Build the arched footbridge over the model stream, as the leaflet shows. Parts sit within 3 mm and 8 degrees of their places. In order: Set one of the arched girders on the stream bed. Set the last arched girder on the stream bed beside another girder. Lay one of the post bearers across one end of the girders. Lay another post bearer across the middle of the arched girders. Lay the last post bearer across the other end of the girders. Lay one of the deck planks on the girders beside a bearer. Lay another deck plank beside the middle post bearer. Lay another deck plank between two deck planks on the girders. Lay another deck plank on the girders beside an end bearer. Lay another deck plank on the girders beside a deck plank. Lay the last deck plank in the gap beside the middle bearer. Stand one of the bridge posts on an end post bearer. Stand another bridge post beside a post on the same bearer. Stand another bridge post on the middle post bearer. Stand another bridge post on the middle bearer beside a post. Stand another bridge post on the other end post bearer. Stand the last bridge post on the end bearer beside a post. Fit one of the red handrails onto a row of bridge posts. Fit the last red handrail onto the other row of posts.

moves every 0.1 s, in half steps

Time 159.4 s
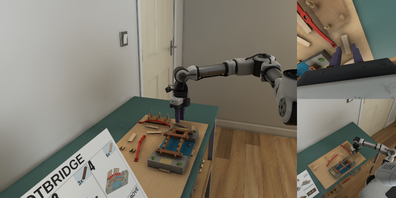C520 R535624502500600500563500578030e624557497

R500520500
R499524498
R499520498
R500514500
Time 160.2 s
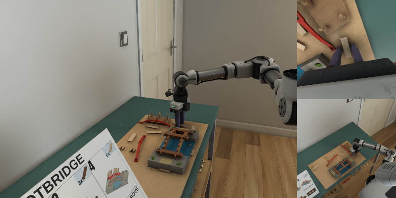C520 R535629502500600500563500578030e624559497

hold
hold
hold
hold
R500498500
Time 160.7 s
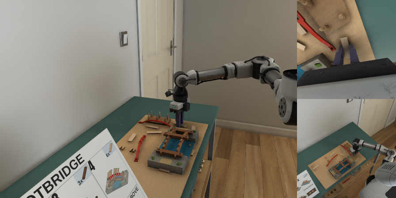C520 R535629502500600500563500578017e624559497

R500492500500500500494
R499482498500498500500
R497474484500496500500
R496468465500494500500
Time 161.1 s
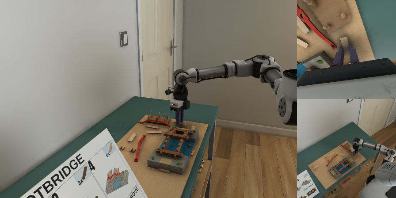C520 R535626501500600500562500578017e624558497

R492462440500488500500e495482498
R491458421499484498500e488482498
R490456411499482498500
R491456406500482500500
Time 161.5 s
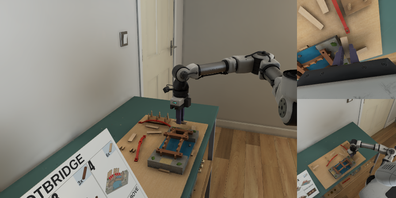C520 R533617485501600500553500585017e622553497

R489460407500482500500
R488468411498482501500
R492480430498486501500
R496492450499490498500
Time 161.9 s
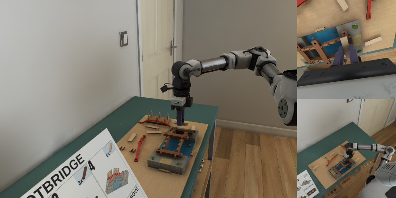C520 R530610467500600500542500591017e616549496

R497500473499494498500
R498508490
R499508498
R500506500
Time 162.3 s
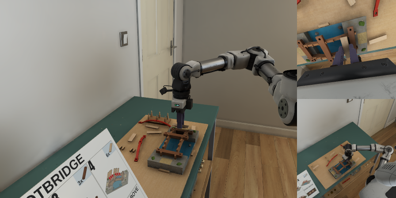C520 R530611463501600499540500592017e614549496

hold
hold
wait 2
R500506500
R500514500
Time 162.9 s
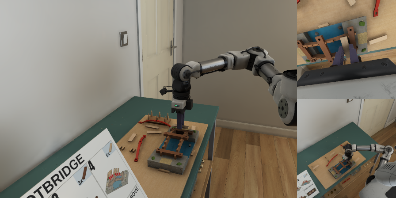C520 R530612463501600500540500592017e614549496

R500520500
R500520500
R500518500
R500512500501500502500
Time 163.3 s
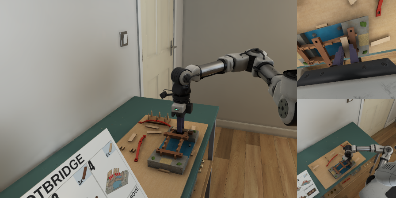C520 R530616464501600500540500592017e613551497

R500506500
hold
hold
R500500500500500500510
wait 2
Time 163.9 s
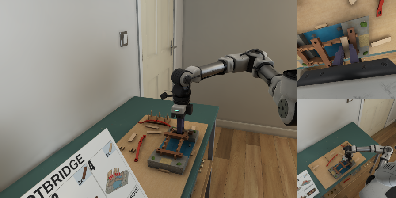C520 R530617464500600500540500592017e614551497

hold
hold
R500492500
R500480500500500500540
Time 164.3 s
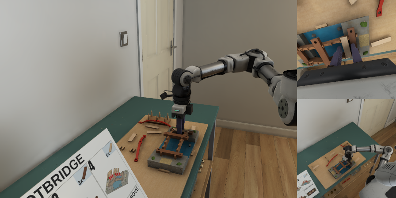C520 R530616463500600500540500592027e614551497

R500470500500500500540
R498464501500500500539
R484472504
R468486507500498500500
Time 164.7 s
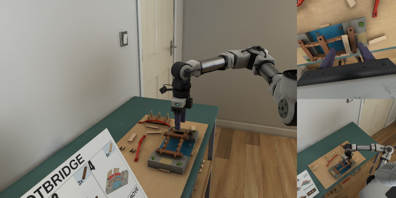C520 R529610464500600500540500592067e613548496

R443498509499496498500
R421502514500494500500
R403508517500494500500
R397514518500494500500
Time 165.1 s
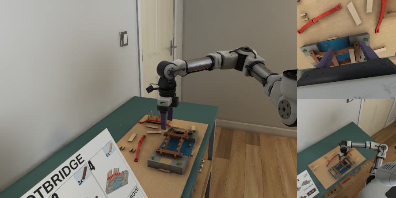C520 R513610467501600499537500593080e599549495

R394518517501494502500
R395522519501494502500
R398528520501492502500
R401532518501492502500
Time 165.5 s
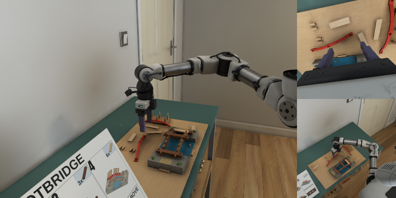C520 R491614471501600499532501595080e579553490

R419536515
R441536510501498502500
R468530507501498502500
R486520504
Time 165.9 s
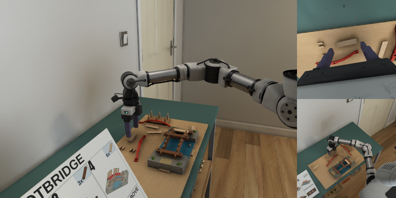C520 R478621473500600499530501596080e567559485

R498512501
R500506500
hold
hold
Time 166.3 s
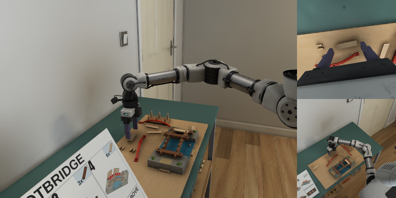C520 R478623473500600499529501596080e567560485

hold
R500506500
R500512500
R500520500
R500524500
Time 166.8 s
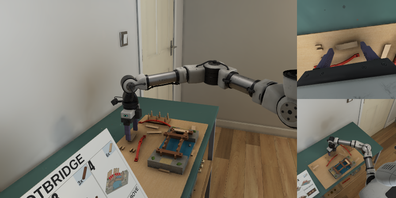C520 R478625473500600499529501596080e567561485

R500520500
R500514500
R500508500
R500504500
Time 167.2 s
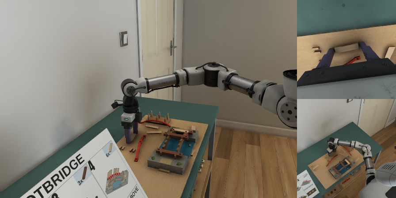C520 R478628473500600499529501596080e567562485

hold
R500500500500500500483
hold
hold
hold
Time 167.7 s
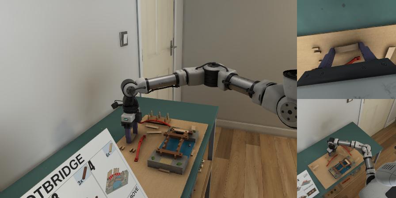C520 R478629473500600499529501596068e567562485

hold
hold
R500494500
R500484500500500500494
R507472497500494500500
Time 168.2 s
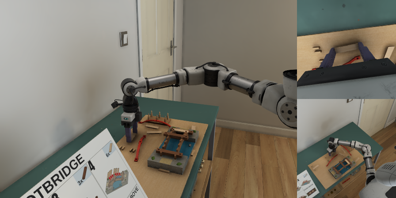C520 R478627473500600499529501596067e567562485

R519462494500484500500
R528458490500476500500e523484512
R538462486500468500500
R542468482500462500500
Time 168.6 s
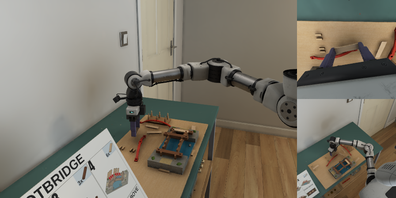C520 R483619471499600499513501599067e572558488

R544472481500462500500
R542474482499462498500
R543478484499462498500
R544480481500462500500
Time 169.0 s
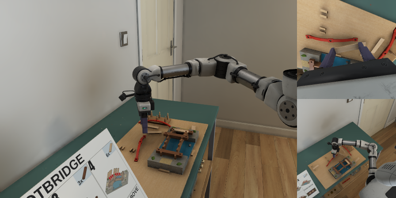C520 R493614467500600499484501599067e580555491

R544482481500462500500
R544482481499462498500
R542484482499462498500
R545486483500462500500
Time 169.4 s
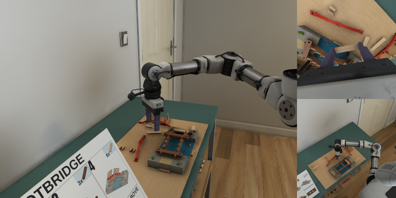C520 R502610463500600500457500590067e587553493

R545488483500462500500
R544488481499462498500
R542490482499462498500
R542492482500462500500
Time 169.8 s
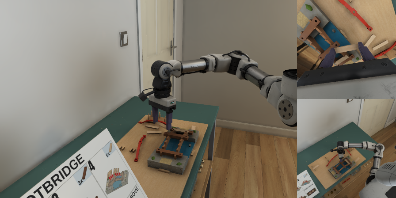C520 R512607459500600500433500574067e594552495

R544494481500462500500
R545496483500462500500
R543500484499464498500e529514507
R537504484499468498500
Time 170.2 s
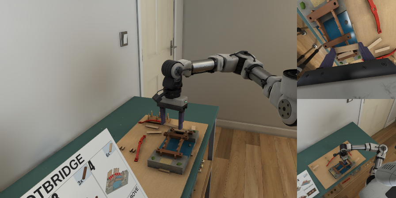C520 R521607455500600500415500553067e601554496

R529510487500474500500
R520514491500482500500
R511516495
R504514498499498498500
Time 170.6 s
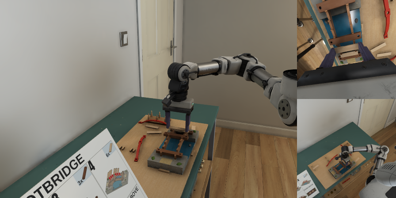C520 R526609453500600500409500541067e604556497

R500508500
hold
hold
R500506500
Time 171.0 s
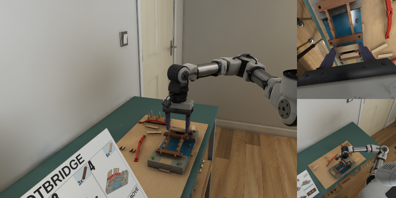C520 R526610453501600500409501540067e604557497

R500510500498498501500
R500512500
R500514500
R499512498
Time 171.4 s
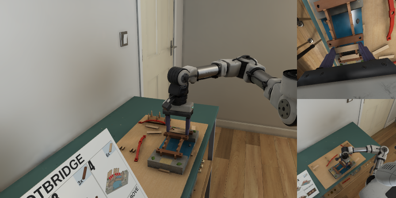C520 R526613453501600499408501540067e604558497

R499508498
R500504500
hold
hold
R500502500500500500510
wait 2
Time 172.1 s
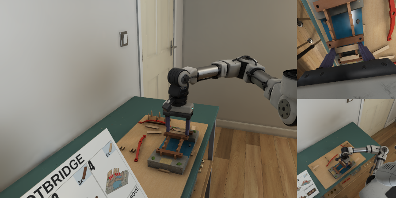C520 R526614453500600499408501540067e604559498

hold
hold
hold
R500494500
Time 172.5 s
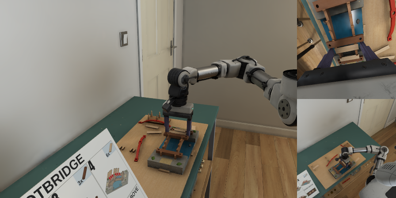C520 R526614453500600499408501540077e604559498

R500486500
R499480503500500500503
R495478509
R487484525
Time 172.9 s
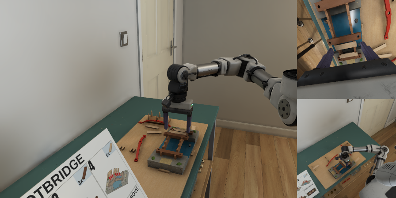C520 R525610455500600499408501539080e604557497

R474492546500502500500
R461500567
R451508584500504500500
R447516594
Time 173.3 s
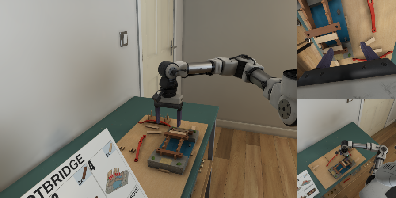C520 R516610470501600498409501541080e603558497

R446520597503504501500
R445524595
R445530595503502501500
R451534584500502500500
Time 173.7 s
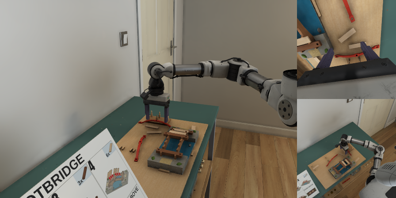C520 R505615490500600499410501543080e596561496

R461538567
R475536543501502502500
R489528520
R496518506
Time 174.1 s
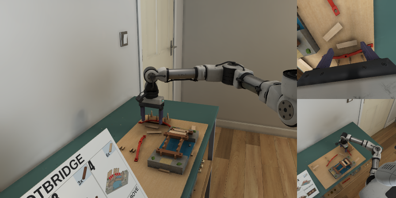C520 R500622498500600499410500544080e591565496

hold
R500504500
hold
hold
hold
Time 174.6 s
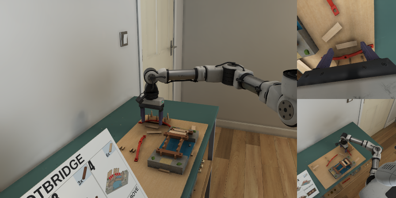C520 R500623498500600499410500544080e591565496

R500506500
R500512500502500499500
R499520498
R499524498
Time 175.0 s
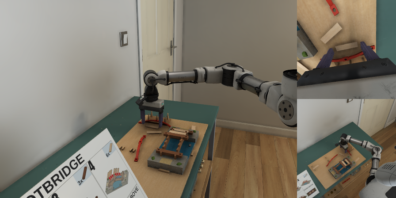C520 R500626498500600500410500544080e590566496

R500520500
R500514500
R500508500
R500504500
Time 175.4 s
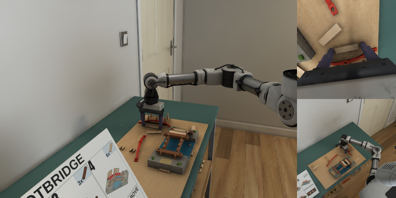C520 R500629498500600500410500544080e590568496

hold
R500500500500500500482
hold
hold
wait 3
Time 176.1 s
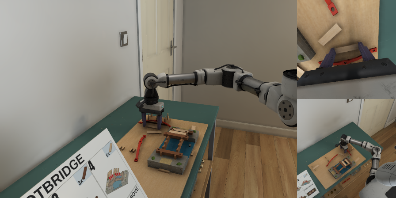C520 R500629498500600500410500544067e590568496

hold
R500500500500500500494
R500496500
R502486499
R506474493
R516464480
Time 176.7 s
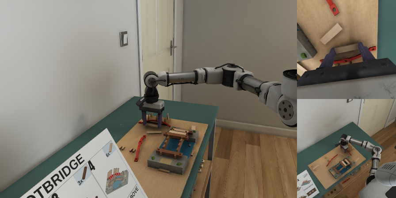C520 R501626497500600500410500544067e591567496

R527456462500498500500
R539452444e535482507
R549454431499498498500
R551458426
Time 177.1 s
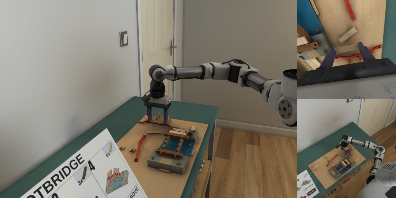C520 R508616486500600500410500543067e598562497

R554462423499498498500
R555468420497496499500
R554472423
R553480425500498500500
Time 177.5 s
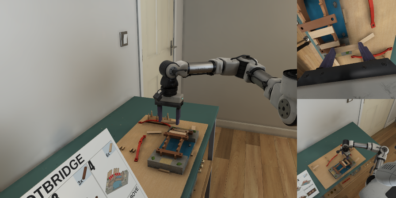C520 R520609470500600500409500541067e605558497

R546488435500498500500
R533498451
R520508470497498499500
R510512487
